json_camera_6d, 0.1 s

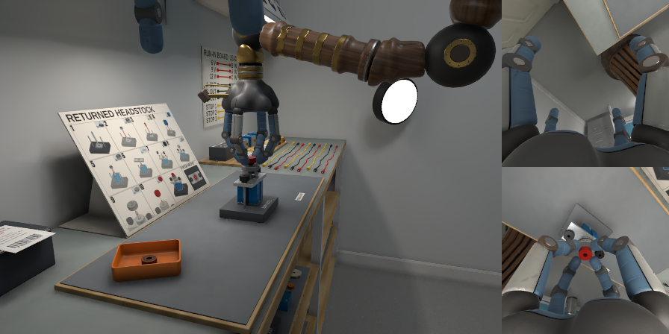R -2 -26 846, 0 98 22, 47 -19 86, 32, tips 0 -26 179, 26 0 179, 0 26 179, -26 0 178. L -112 -102 232, 0 97 23, 15 -22 96, 195, tips 0 110 179, 110 0 179, 0 -110 179, -110 0 179. Base. Camera 322, 0 -97 -23
{"right": {"position": [-0.002, -0.026, 0.846], "rotation": [-0.883, -0.108, 0.458, 0.470, -0.194, 0.861], "gripper": 0.032, "thumb": [0.000, -0.026, 0.179], "index": [0.026, 0.000, 0.179], "middle": [0.000, 0.026, 0.179], "ring": [-0.026, 0.000, 0.178]}, "left": {"position": [-0.112, -0.102, 0.232], "rotation": [-0.989, -0.033, 0.141, 0.145, -0.223, 0.964], "gripper": 0.195, "thumb": [0.000, 0.110, 0.179], "index": [0.110, 0.000, 0.179], "middle": [0.000, -0.110, 0.179], "ring": [-0.110, 0.000, 0.179]}, "base": [0.000, 0.000, 0.000]}

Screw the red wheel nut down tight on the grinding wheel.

{"right": {"position": [-0.002, -0.026, 0.846], "rotation": [-0.997, -0.019, 0.081, 0.083, -0.220, 0.972], "gripper": 0.032, "thumb": [0.000, -0.025, 0.178], "index": [0.026, 0.000, 0.179], "middle": [0.000, 0.026, 0.178], "ring": [-0.026, 0.000, 0.178]}, "left": {"position": [-0.112, -0.102, 0.231], "rotation": [-0.989, -0.032, 0.141, 0.145, -0.223, 0.964], "gripper": 0.195, "thumb": [0.000, 0.110, 0.179], "index": [0.110, 0.000, 0.179], "middle": [0.000, -0.110, 0.179], "ring": [-0.110, 0.000, 0.179]}, "base": [0.000, 0.000, 0.000]}
